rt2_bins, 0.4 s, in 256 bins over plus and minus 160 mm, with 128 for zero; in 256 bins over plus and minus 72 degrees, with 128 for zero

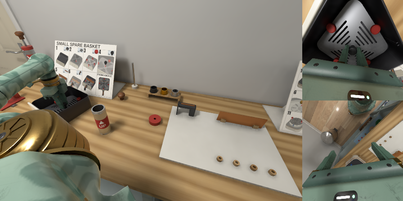R 346 -222 350, 0 0 -100, 0 100 0, 110. L 111 738 40, 0 0 -100, 61 79 0, 23. Base. Head 52 37. Camera 143 68 449, 49 62 -61, 78 -62 0

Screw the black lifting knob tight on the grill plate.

0 128 128 128 128 128 128 0 128 128 128 128 128 49 255 128 128 128 128 128
